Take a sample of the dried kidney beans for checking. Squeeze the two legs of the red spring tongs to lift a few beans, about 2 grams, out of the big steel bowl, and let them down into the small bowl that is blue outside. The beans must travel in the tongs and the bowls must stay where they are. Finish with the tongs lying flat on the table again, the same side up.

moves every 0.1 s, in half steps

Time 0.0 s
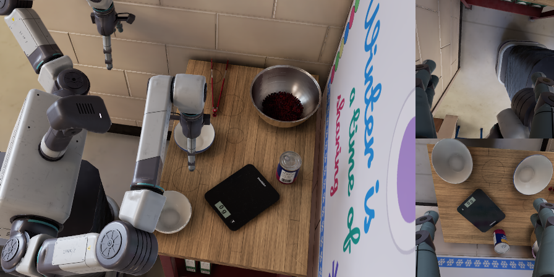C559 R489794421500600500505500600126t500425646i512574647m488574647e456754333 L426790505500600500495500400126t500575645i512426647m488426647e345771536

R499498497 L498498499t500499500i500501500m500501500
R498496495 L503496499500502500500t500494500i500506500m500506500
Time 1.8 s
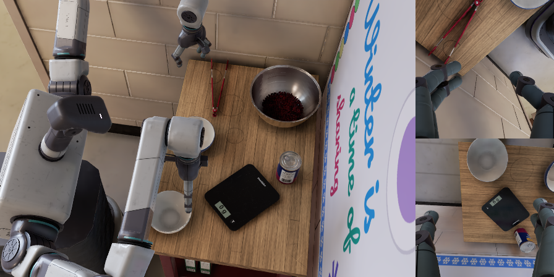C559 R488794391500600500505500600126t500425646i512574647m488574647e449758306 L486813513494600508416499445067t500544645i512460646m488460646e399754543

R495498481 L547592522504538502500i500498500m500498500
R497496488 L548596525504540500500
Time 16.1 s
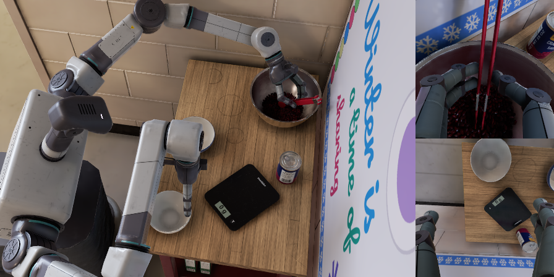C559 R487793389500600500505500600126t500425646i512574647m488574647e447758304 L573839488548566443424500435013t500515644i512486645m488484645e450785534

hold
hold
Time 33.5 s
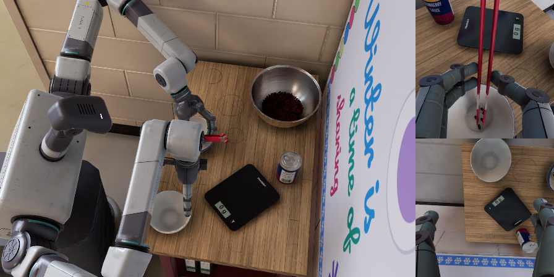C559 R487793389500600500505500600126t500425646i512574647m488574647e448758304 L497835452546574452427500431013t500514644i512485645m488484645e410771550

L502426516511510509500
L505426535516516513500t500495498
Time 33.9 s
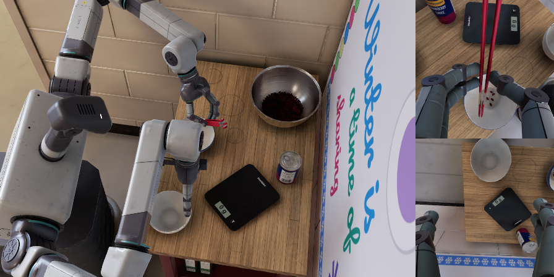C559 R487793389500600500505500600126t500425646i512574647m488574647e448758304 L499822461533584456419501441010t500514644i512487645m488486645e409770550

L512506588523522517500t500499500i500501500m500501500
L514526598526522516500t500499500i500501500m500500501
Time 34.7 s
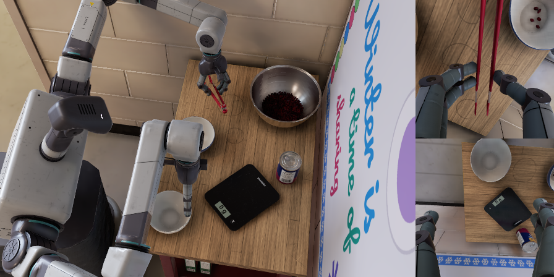C559 R487793389500600500505500600126t500425646i512574647m488574647e448758304 L504840502504599486404500471021t500520646i512482647m488481647e415768548

L509556585529522508500i500504499m500503499
L508564573528522506500t500494498i500505499m500505499
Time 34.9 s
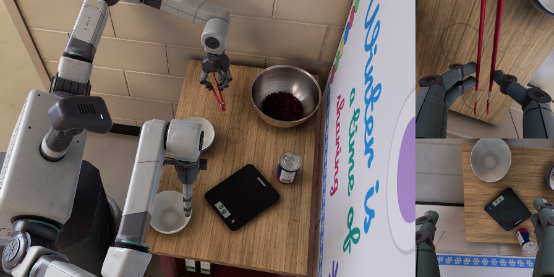C559 R487793389500600500505500600126t500425646i512574647m488574647e448758304 L505846511501600496402500479021t500520646i512482647m488481647e417767546

L507570560526520505500t500493497i500506498m500506498
L502566540521514502500
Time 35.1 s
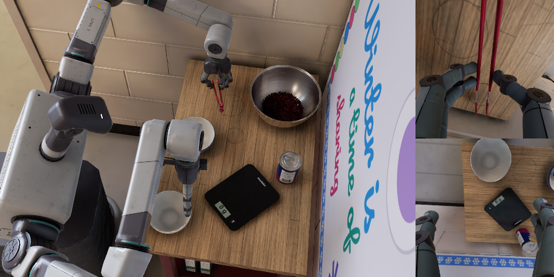C559 R487793389500600500505500600126t500425646i512574647m488574647e448758304 L506854517499600505401499486019t500518646i512483647m488482647e420767545

L500560526514510502500t500494498
L498546514509506499500
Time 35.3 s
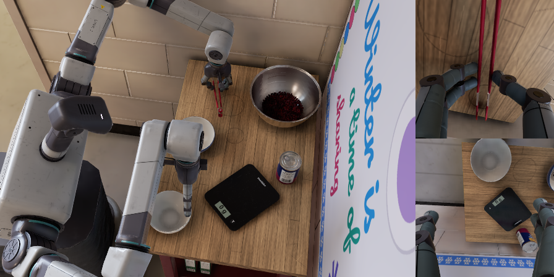C559 R487793389500600500505500600126t500425646i512574647m488574647e448758304 L506860519498600509401499489017t500518645i512484646m488483646e423767544

L499530506t500494498i500505498
L497514501m500504499
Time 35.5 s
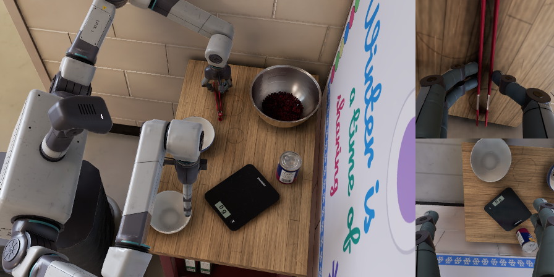C559 R487793389500600500505500600126t500425646i512574647m488574647e448758304 L506863520499599510401500489016t500517645i512485646m488484646e424768544

L497506501
Li500504499
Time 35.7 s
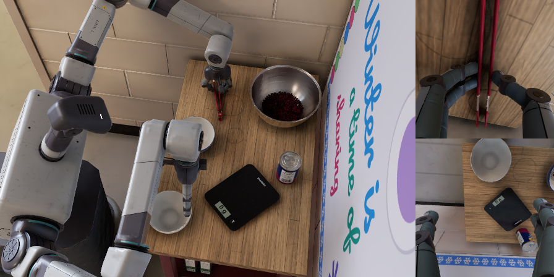C559 R487793389500600500505500600126t500425646i512574647m488574647e448758304 L506864520499600510401500489015t500517645i512485646m488484646e424768544

L498502499
Lt500494499i500505499m500504499
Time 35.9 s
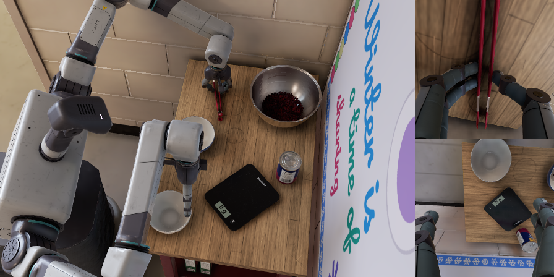C559 R487793389500600500505500600126t500425646i512574647m488574647e448758304 L507864520499599510401500489015t500517645i512485646m488484646e425768544

hold
L496500498t500497499i500503499m500502499
L496502498t500500499i500501500m500501500
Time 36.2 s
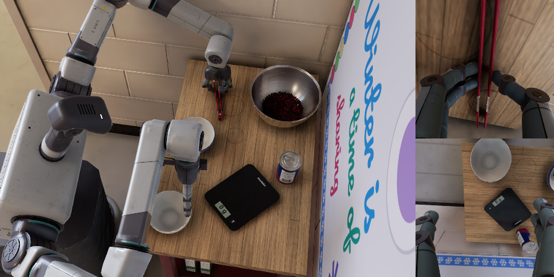C559 R487793389500600500505500600126t500425646i512574647m488574647e448758304 L507864520499599510401500489015t500516645i512485646m488484646e425768544

Lt500501500i500499500m500499500
Lt500502500i500498500m500498500
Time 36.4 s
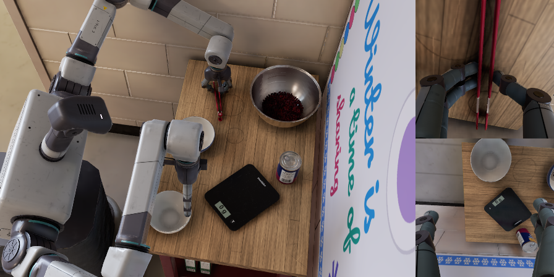C559 R487793389500600500505500600126t500425646i512574647m488574647e448758304 L507865520499600510401500489018t500518645i512484646m488483646e425768544

L496498498t500501500i500498500m500498500
Lt500501500i500498500m500498500
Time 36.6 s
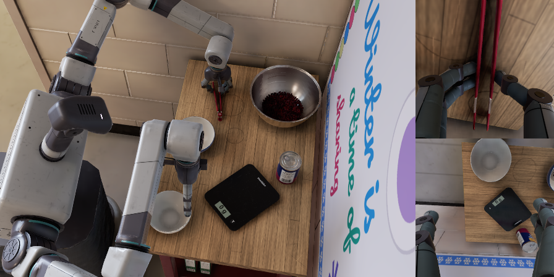C559 R487793389500600500505500600126t500425646i512574647m488574647e448758304 L507865520499600510401500489022t500520646i512482646m488481647e425768544

Lt500506500i500493500m500493500
Lt500513499i500485500m500487499
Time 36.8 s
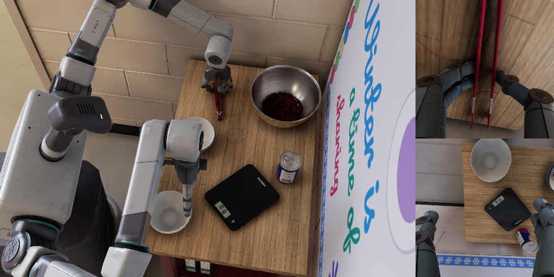C559 R487793389500600500505500600126t500425646i512574647m488574647e448758304 L506865520499600510401500489027t500523646i512480646m488478647e425768544

L498496499t500520499i500477500m500480499
L497490501t500525498i500472499m500476498
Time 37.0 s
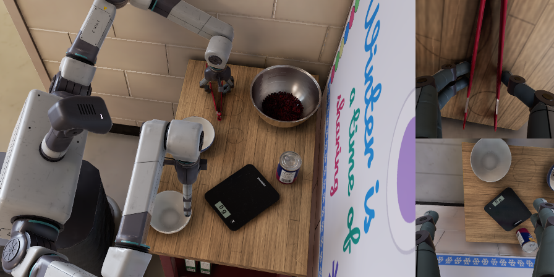C559 R487793389500600500505500600126t500425646i512574647m488574647e448758304 L506865520499600510401500489047t500533645i512470646m488468646e425769544

L498478499t500515499i500474498m500485499
L496456498t500505500i500490499m500495500
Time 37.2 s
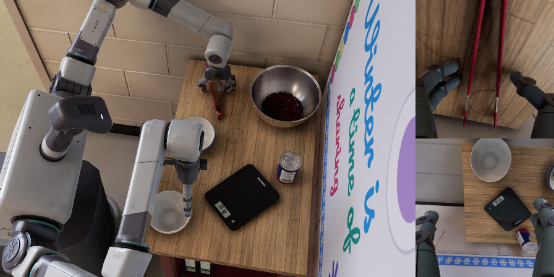C559 R488793389500600500505500600126t500425646i512574647m488574647e448758304 L506863520499600510401500489077t500547645i512452646m488454646e424768544

L496434498t500497501i500503501m500502501
L498414499i500508502m500503501
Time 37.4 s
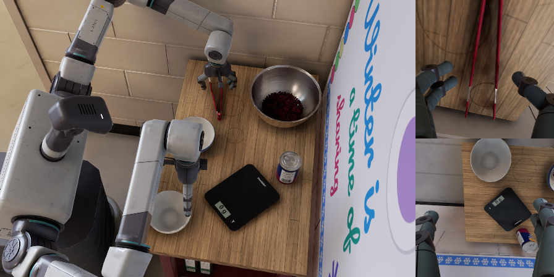C559 R487793389500600500505500600126t500425646i512574647m488574647e448758304 L506857520499600510401500489077t500546645i512450645m488455646e422767544

L498404499
L498402499
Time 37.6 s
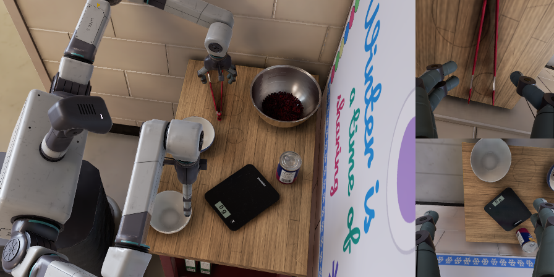C559 R487793389500600500505500600126t500425646i512574647m488574647e448758304 L506847520499600510401500489072t500544645i512455647m488456646e420765544

L496414498m500501500
L496440498
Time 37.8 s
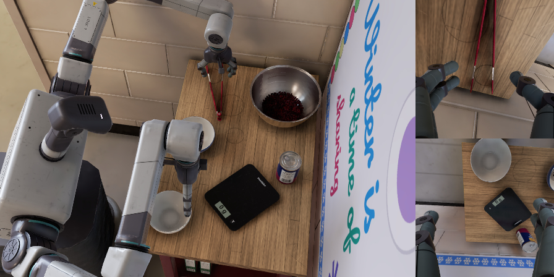C559 R487793389500600500505500600126t500425646i512574647m488574647e448758304 L506838520500600510401501489071t500544645i512456647m488456646e418762544

L498464499
L498482499
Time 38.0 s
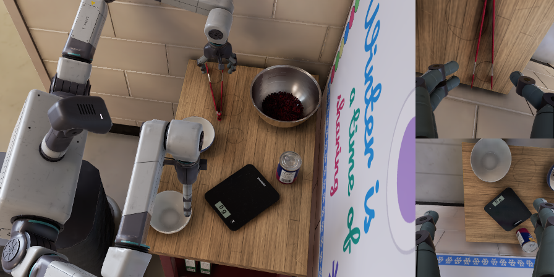C559 R487793389500600500505500600126t500425646i512574647m488574647e448758304 L506835520499600510401500489071t500544646i512457647m488457646e417761543

hold
hold
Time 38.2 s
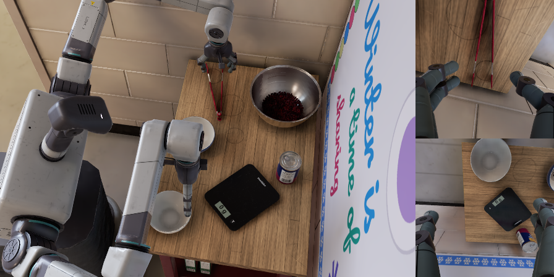C559 R487793389500600500505500600126t500425646i512574647m488574647e448758304 L506834520499600510401500489071t500544646i512457647m488457646e417761543

hold
hold
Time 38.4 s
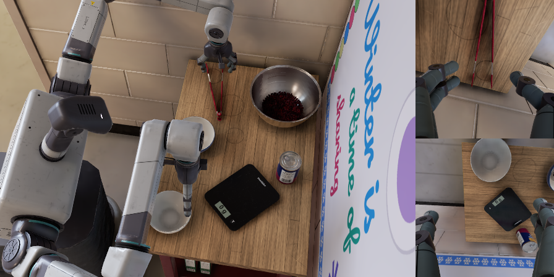C559 R487793389500600500505500600126t500425646i512574647m488574647e448758304 L506834520499600510401500489071t500544646i512457647m488457646e417761543

hold
hold
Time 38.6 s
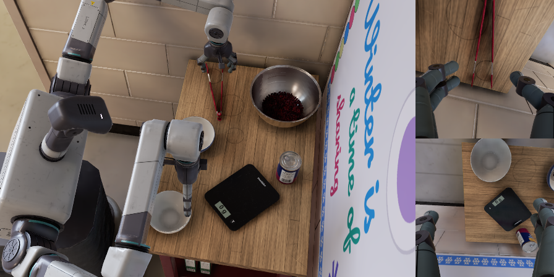C559 R487793389500600500505500600126t500425646i512574647m488574647e448758304 L506834520499600510401500489071t500544646i512457647m488457646e417761543

hold
hold
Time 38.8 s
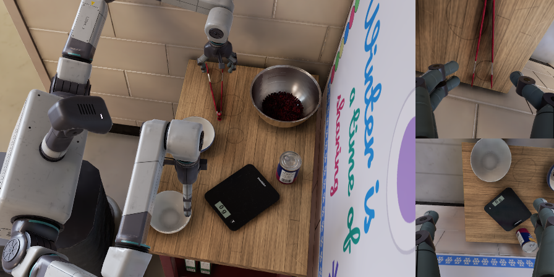C559 R487793389500600500505500600126t500425646i512574647m488574647e448758304 L506834520499600510401500489071t500544646i512457647m488457646e417761543

done
